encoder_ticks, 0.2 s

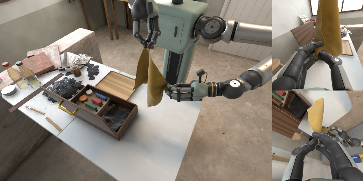R joints 148 1 -104 79 -66 50 33, 484 120 441, 20 26 -94, -84 54 -3, 0, tips 0 -7 145, 23 -5 144, 0 10 149, -23 -1 144. L joints 40 102 -56 128 5 31 160, 486 244 263, 49 -85 -17, -87 -46 -19, 0, tips 0 4 145, 23 5 144, 0 -11 149, -23 5 144. Torso joints 585. Base. Camera 885 418 729, -49 -46 -74, -64 77 -4
3737,2064,859,2944,1298,2618,2426,0,0,-7,145,23,-5,144,0,10,149,-23,-1,144,2505,3209,1408,3502,2106,2396,3872,0,0,4,145,23,5,144,0,-11,149,-23,5,144,585,0,0,2048

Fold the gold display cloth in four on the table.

3735,2072,861,2968,1321,2614,2405,0,0,4,140,23,-5,144,0,-2,144,-23,0,144,2511,3256,1410,3502,2101,2438,3865,0,0,-8,139,23,5,144,0,2,144,-23,5,144,585,0,0,2048
